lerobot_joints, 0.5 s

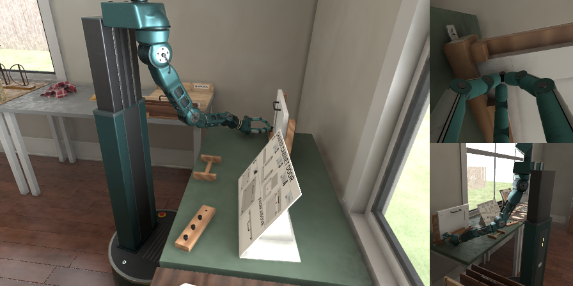R joints -64 22 56 -47 -27 102, 477 465 67, 97 22 0, 14 -63 77, 7, tips 0 -10 153, 12 7 153, -10 6 153. Torso joints 656. Base. Camera 688 -969 712, -30 83 -47, 94 35 2
{"j1.pos": -63.8, "j2.pos": 22.3, "j3.pos": 55.8, "j4.pos": -46.5, "j5.pos": -27.4, "j6.pos": 102.1, "grip.pos": 5, "thumb_x.pos": 0.0, "thumb_y.pos": -10.4, "thumb_z.pos": 152.8, "index_x.pos": 11.8, "index_y.pos": 6.8, "index_z.pos": 152.6, "middle_x.pos": -9.8, "middle_y.pos": 5.7, "middle_z.pos": 153.0, "t1.pos": 656.4, "forward.pos": 0.0, "left.pos": 0.0, "turn_left.pos": 0.0}

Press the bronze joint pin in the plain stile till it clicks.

{"j1.pos": -63.0, "j2.pos": 23.4, "j3.pos": 54.3, "j4.pos": -46.3, "j5.pos": -26.4, "j6.pos": 101.8, "grip.pos": 2, "thumb_x.pos": 0.0, "thumb_y.pos": -10.0, "thumb_z.pos": 151.8, "index_x.pos": 9.1, "index_y.pos": 5.4, "index_z.pos": 152.6, "middle_x.pos": -8.2, "middle_y.pos": 5.3, "middle_z.pos": 152.5, "t1.pos": 656.4, "forward.pos": 0.1, "left.pos": 0.0, "turn_left.pos": 0.0}
